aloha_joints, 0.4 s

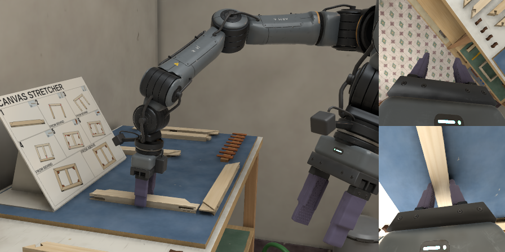R joints 93 26 -126 59 -60 13 -8, 628 -316 28, 7 -8 -99, -70 -72 0, 38. L joints 93 44 -92 103 -74 -18 -39, 579 210 179, 42 -4 -91, -10 -100 0, 60. Torso joints 453. Base. Camera 1006 610 460, -46 -85 -24, -88 48 1
[1.615, 0.773, -1.609, 1.794, -1.284, -0.314, -0.686, 0.64, 1.615, 0.452, -2.194, 1.036, -1.044, 0.224, -0.137, 0.40, 0.453, 0.000, 0.000, 0.000]

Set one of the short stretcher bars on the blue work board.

[1.614, 0.774, -1.610, 1.795, -1.283, -0.315, -0.686, 0.64, 1.600, 0.486, -2.122, 1.113, -1.084, 0.146, -0.114, 0.30, 0.454, 0.000, 0.000, 0.000]
